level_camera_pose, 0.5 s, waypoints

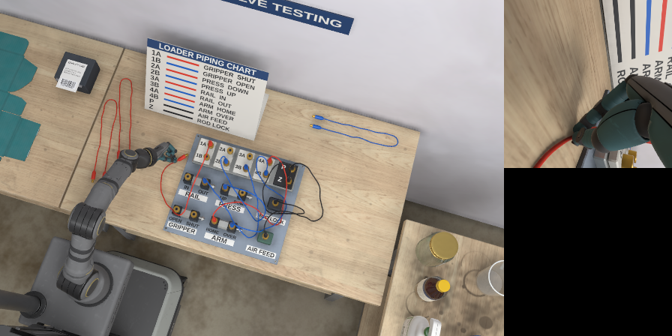R -245 1953 622, 53 82 -22, 38 0 92, 0, tips 10 34 105, 14 41 105, 6 37 54. Base. Camera 1957, 2 96 29, 100 -2 0
R439988406553582478538500592000t500500500i500500500m500500500 B500500500

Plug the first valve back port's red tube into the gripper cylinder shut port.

R439988406553582478538500592047t504463497i498535499m499499509
